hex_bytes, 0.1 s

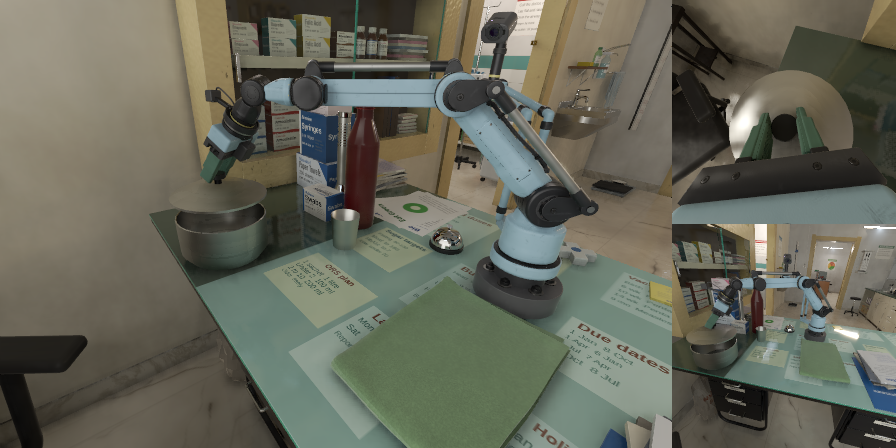R -259 230 701, -54 81 22, 38 0 92, 35. Camera 428, 1 45 90, 100 -3 0

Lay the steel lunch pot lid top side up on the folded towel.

80B8007F4800800800FFF
